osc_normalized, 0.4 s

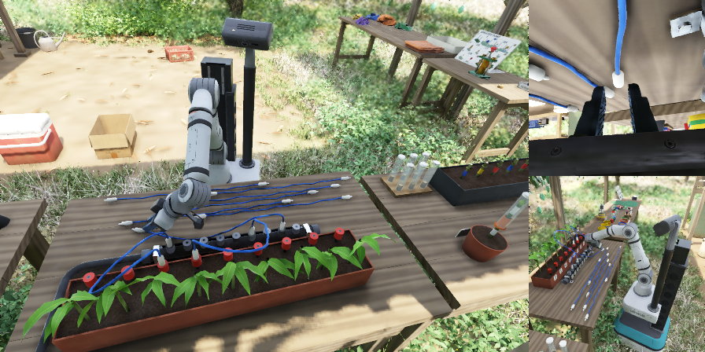R 562 -117 45, -6 -71 -70, 100 -9 1, 23. Base. Camera 1111 208 726, -77 3 -64, -2 100 6

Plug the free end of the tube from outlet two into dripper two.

[-0.004, -0.032, -0.022, 0.000, 0.000, 0.000, 0.58, 0.000, 0.000, 0.000]
